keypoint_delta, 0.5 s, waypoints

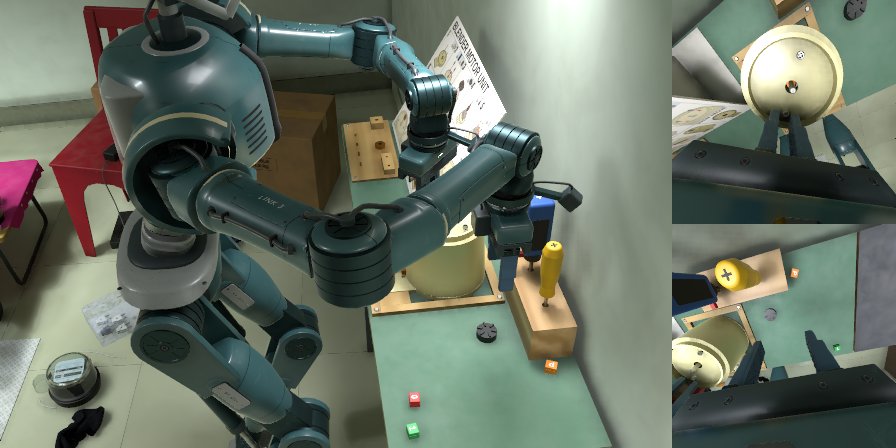R 191 741 788, 0 100 0, 6 0 -100, 58. L 105 781 1010, -1 100 0, -63 0 -78, 15. Base. Camera 1734, -4 63 77, 100 7 0

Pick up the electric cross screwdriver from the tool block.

R547436569499499499499499499 L488493571485500481517500519 B500500500
